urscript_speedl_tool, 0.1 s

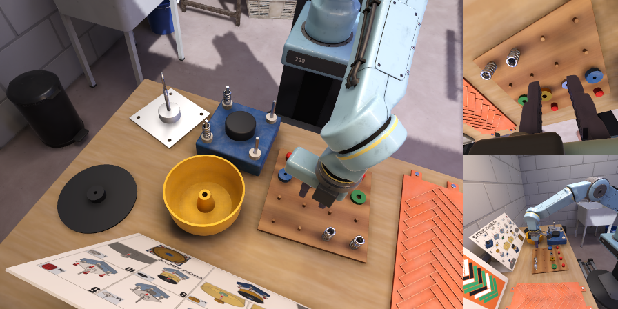R 175 491 251, 0 100 1, -83 0 55, 28. Base. Camera 605, 2 82 58, 100 -3 0

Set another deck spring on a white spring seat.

speedl(in_tool([0.018, -0.179, 0.112, 0.00, 0.00, 0.00]), a=5)
rq_move(157)
set_base([0.000, 0.000, 0.00])
